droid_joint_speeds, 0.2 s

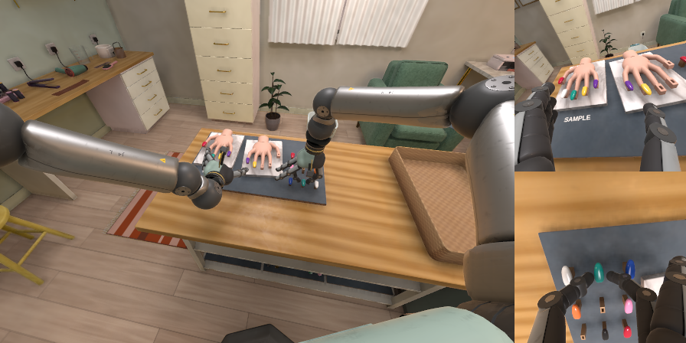R joints 105 41 -119 89 -69 13 69, 586 -282 868, 2 5 -100, 37 93 5, 17, tips 0 -18 144, 23 99 132, 0 17 146, -23 100 131. L joints 106 15 -132 108 -21 -59 -141, 666 -6 929, 88 -24 -40, -37 -88 -30, 126, tips 0 76 145, 23 -74 147, 0 -74 147, -23 -74 147. Torso joints 685. Camera 136 -17 1414, 69 -14 -71, -19 -98 0

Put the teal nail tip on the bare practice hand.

[-0.01, -0.01, 0.00, -0.03, 0.01, 0.00, -0.01, 0.89, 0.000, 0.000, 0.000, 0.000, 0.000, 0.000, 0.000, 0.002, 0.000, 0.000, 0.000, 0.000, 0.00, 0.00, 0.00, 0.00, 0.00, 0.00, 0.00, 0.00, 0.000, 0.000, 0.000, 0.000, 0.000, 0.000, 0.000, 0.000, 0.000, 0.000, 0.000, 0.000, 0.000]
